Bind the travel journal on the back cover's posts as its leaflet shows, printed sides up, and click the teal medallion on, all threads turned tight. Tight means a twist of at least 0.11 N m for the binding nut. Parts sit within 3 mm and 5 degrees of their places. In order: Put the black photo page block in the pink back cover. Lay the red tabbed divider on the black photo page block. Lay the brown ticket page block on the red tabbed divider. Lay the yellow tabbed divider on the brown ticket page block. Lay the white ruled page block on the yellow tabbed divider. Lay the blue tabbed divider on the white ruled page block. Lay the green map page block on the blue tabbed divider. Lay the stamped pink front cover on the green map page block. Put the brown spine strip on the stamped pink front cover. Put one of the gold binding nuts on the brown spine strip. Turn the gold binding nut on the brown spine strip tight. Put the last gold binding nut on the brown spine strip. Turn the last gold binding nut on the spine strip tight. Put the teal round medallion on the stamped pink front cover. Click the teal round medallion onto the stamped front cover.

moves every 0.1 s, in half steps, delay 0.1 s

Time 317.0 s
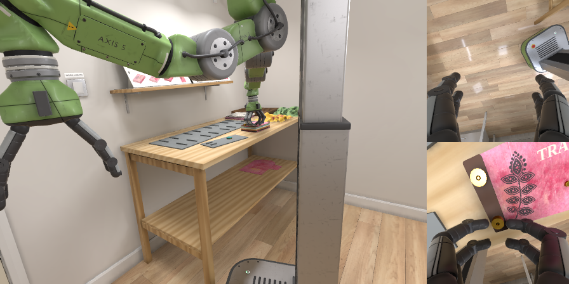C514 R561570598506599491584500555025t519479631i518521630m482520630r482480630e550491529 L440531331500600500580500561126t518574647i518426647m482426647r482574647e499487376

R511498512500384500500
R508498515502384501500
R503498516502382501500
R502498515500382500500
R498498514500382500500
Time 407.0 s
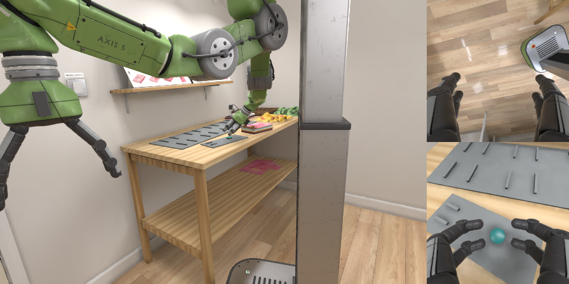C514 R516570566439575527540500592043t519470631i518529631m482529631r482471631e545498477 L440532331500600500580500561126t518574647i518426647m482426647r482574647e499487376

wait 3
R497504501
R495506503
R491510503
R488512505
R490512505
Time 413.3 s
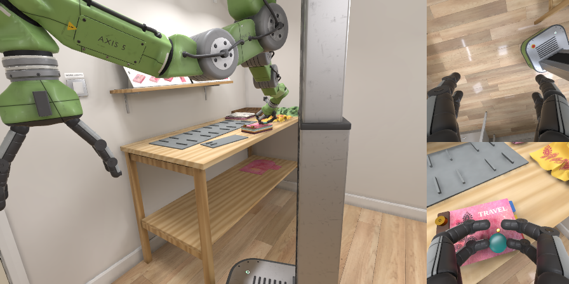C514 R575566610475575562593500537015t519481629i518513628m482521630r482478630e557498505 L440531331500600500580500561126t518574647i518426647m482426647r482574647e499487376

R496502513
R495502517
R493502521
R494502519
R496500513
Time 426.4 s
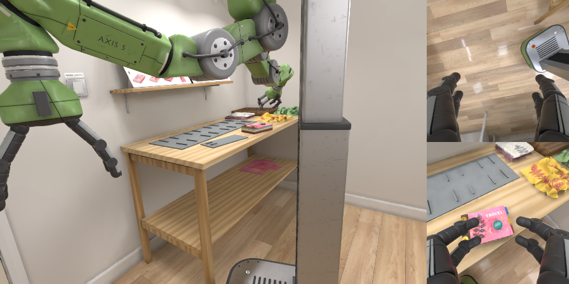C514 R579542602476574562593500537060t519462639i518538639m482538639r482462639e555494498 L440532331500600500580500561126t518574647i518426647m482426647r482574647e499487376

R500460500
R501438498
R501424498
R500418500e503480505
R500420500
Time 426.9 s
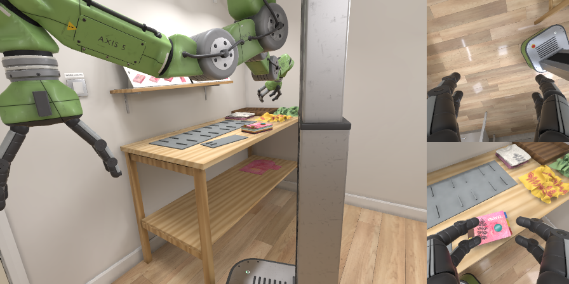C514 R579528602476574562593500536060t519462639i518538639m482538639r482462639e555490498 L440532331500600500580500561126t518574647i518426647m482426647r482574647e499487376

R500432500
R502450501
R502474501
R500490500
hold
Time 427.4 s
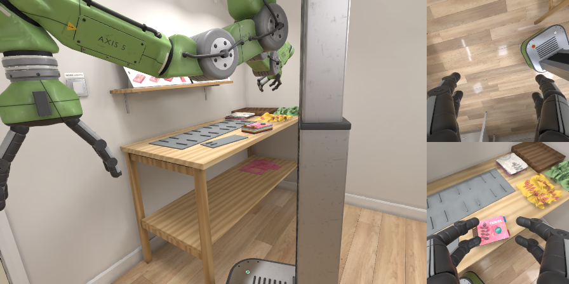C514 R579515602476575562593500536060t519462639i518538639m482538639r482462639e556486499 L440532331500600500580500561126t518574647i518426647m482426647r482574647e499487376

hold
hold
hold
hold
hold
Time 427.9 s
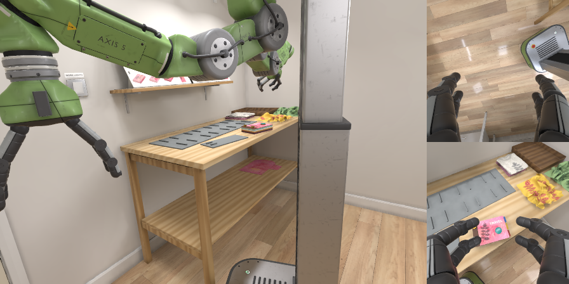C514 R579514602475575562593500537060t519462639i518538639m482538639r482462639e556486499 L440532331500600500580500561126t518574647i518426647m482426647r482574647e499487376

hold
hold
hold
hold
hold
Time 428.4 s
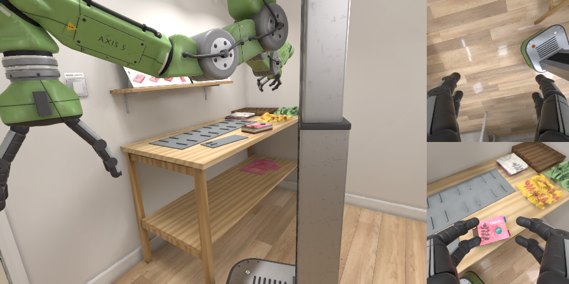C514 R579514602475574562593500537060t519462639i518538639m482538639r482462639e556486499 L440531331500600500580500561126t518574647i518426647m482426647r482574647e499487376

done
